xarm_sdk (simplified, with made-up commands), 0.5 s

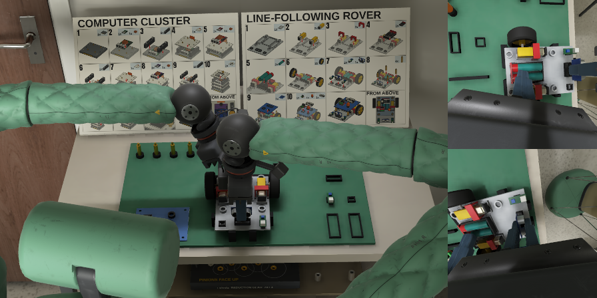R 558 -100 75, 0 0 -100, -98 -19 0, 13. L 674 -69 74, -3 -47 -88, -100 7 0, 0. Camera -556 -355 1190, 75 19 -64, 21 -98 -4
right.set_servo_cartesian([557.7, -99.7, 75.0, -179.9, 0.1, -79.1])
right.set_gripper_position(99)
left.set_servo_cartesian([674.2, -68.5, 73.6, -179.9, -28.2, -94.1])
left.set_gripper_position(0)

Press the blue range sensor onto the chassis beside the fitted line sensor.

right.set_servo_cartesian([558.4, -100.9, 60.2, -180.0, -0.3, -78.6])
right.set_gripper_position(0)
left.set_servo_cartesian([674.1, -69.3, 69.0, -180.0, -28.2, -94.0])
left.set_gripper_position(2)
